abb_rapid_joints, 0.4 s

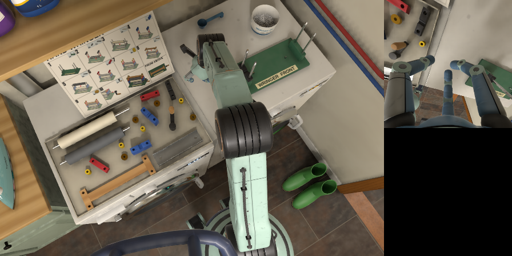R joints 20 28 91 7 46 73, 531 -181 150, 15 0 -99, -13 -99 -2, 28, tips 0 -38 146, 12 7 146, -12 7 147. Torso joints 286. Base. Camera 121 98 1125, 25 -14 -96, -50 -86 0
MoveAbsJ [20.0,27.7,91.3,7.4,46.1,73.0], vmax, fine, tool0;
g_MoveTo 27.7;
Set_thumb [0.0,-37.8,146.4];
Set_index [12.0,6.7,146.4];
Set_middle [-11.8,7.4,147.1];
Set_torso [286.5];
Set_base [0.0,0.0,0.0];

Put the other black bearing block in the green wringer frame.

MoveAbsJ [11.0,36.3,84.2,2.5,50.6,86.9], vmax, fine, tool0;
g_MoveTo 27.5;
Set_thumb [0.0,-38.6,146.4];
Set_index [12.0,7.3,146.9];
Set_middle [-12.4,7.2,147.1];
Set_base [0.0,0.1,0.0];
